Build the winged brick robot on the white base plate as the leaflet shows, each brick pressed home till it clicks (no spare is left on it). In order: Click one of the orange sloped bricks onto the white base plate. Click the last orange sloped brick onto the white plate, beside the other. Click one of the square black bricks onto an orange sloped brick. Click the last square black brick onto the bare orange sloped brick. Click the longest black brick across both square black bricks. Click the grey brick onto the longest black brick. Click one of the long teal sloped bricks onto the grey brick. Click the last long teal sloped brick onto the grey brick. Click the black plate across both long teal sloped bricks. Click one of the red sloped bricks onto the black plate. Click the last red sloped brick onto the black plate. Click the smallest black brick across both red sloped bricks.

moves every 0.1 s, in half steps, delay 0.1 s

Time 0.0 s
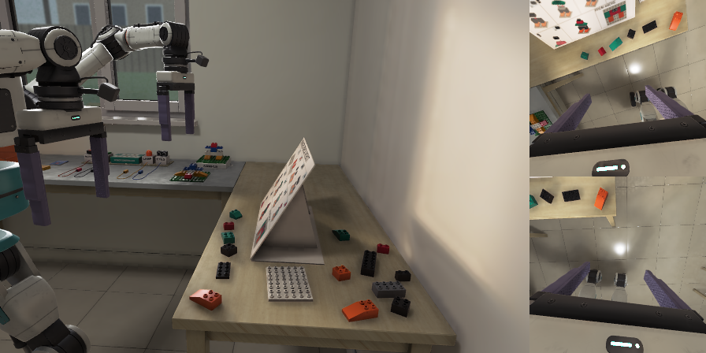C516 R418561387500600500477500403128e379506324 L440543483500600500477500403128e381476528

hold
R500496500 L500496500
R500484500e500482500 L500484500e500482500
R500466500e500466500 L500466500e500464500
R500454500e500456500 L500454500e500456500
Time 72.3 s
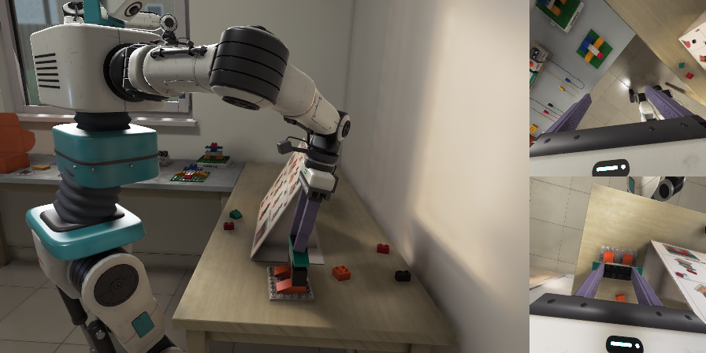C516 R521589416479598499496501600068e497500357 L408520586500600500572500431128e338454558

hold
hold
R502496500502498500500
R504472499504486499500
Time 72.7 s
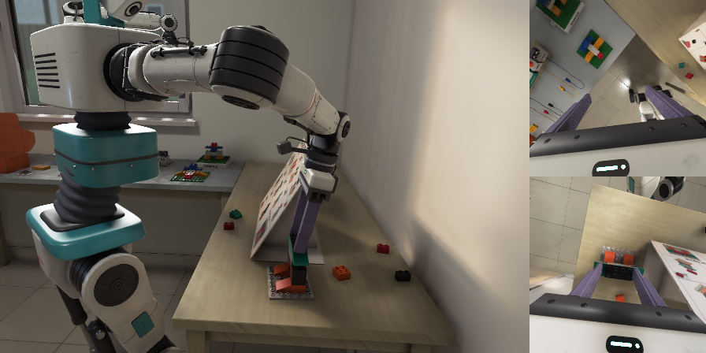C516 R521589416479598499495500600072e497500357 L408520586500600500572500431128e338454558

R510448499506468497500
R534440496509444493500
R562448496513426492500
R582472507511420492500
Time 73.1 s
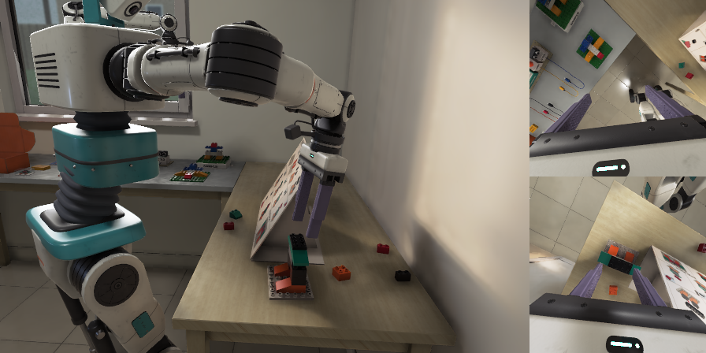C516 R529578416484599499458494591072e496500357 L408520586500600500572500431128e338454558

R588494523511418492482
R586512539509418491500
R581522550507418491500
R576528557507416491500
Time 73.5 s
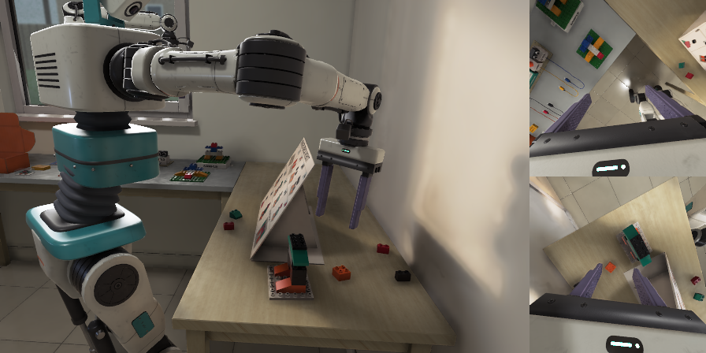C516 R547579423490599498413492549071e507502367 L408520586500600500572500431128e338454558

R574530559507416489500e545506565 Le500500500
R572530559505416489500e541504567
R573530561503416490500e538510572
R569536562501416490500e536514578
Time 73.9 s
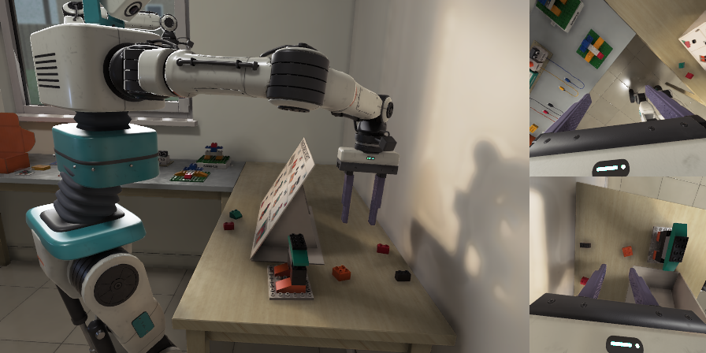C516 R563585436498600497401497488054e516504383 L408520586500600500572500431128e338454558

R567538562499416490500
R567540562497416490500
R564542560497416492500
R562548558495418493500
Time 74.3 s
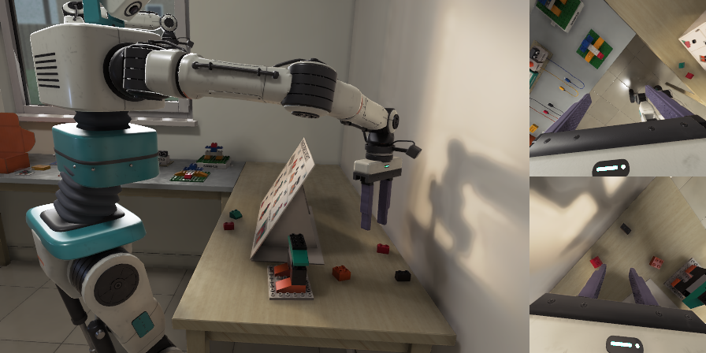C516 R578594450505600497427501431054e522508402 L408520586500600500572500431128e338454558

R557556553495420491500
R543562539495436491500
R527562523495456493500
R513540510497476496500
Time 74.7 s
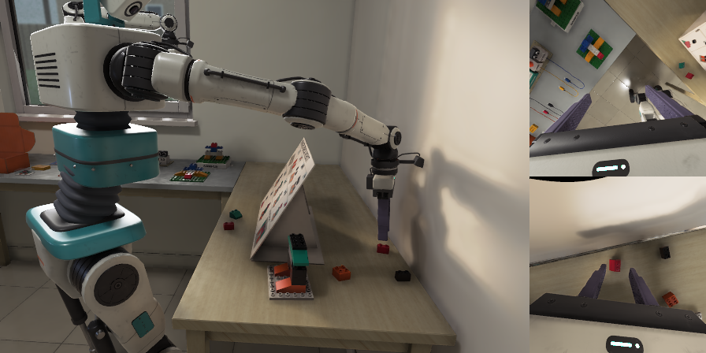C516 R587606458511599496467500406054e522516418 L408520586500600500572500431128e338454558

R504514503
hold
hold
R500518500
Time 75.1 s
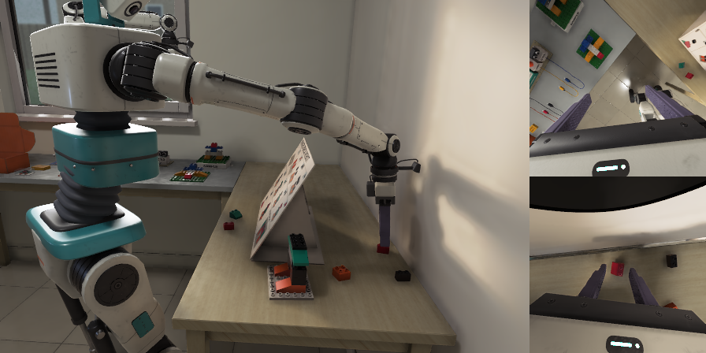C516 R587608459512599497471500404054e522517420 L408520586500600500572500431128e338454558

R500532502
R498534502
R500526500500500500460
R500516500500500500460
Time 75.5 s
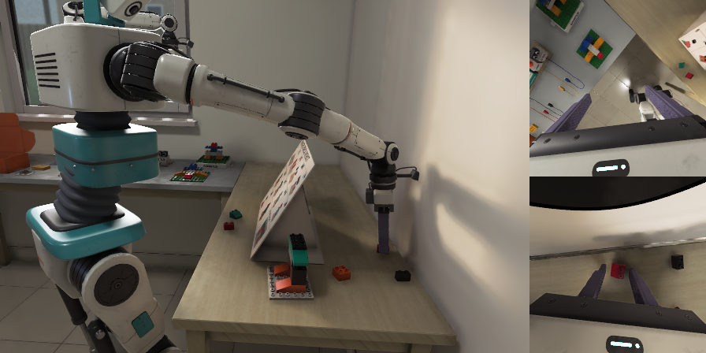C516 R587614459512599497470500404054e520521423 L408520586500600500572500431128e338454558

R500506500500500500460
R500502500500500500460
R500500500500498500490
R500500500500498500490
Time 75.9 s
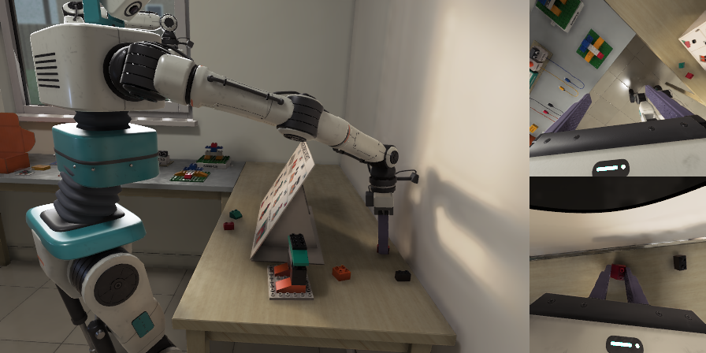C516 R587615459511599497471500404031e520521424 L408520586500600500572500431128e338454558

R500500500500500500490
hold
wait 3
R498476498500506500500
R493450495502518500500
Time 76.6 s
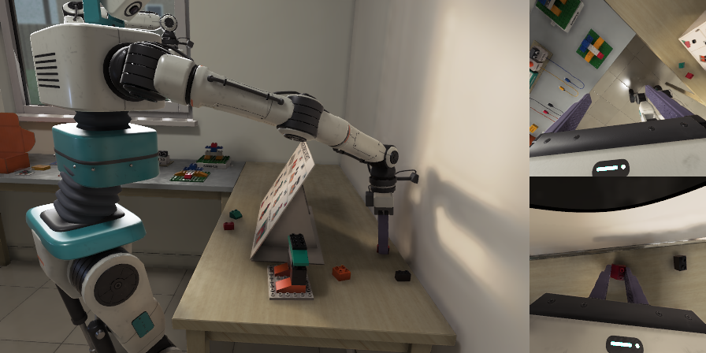C516 R587613459512599497469500405031e521520422 L408520586500600500572500431128e338454558

R486442486506544499500
R477450477510570501500
R470458472512582502500
R466462470512584502500
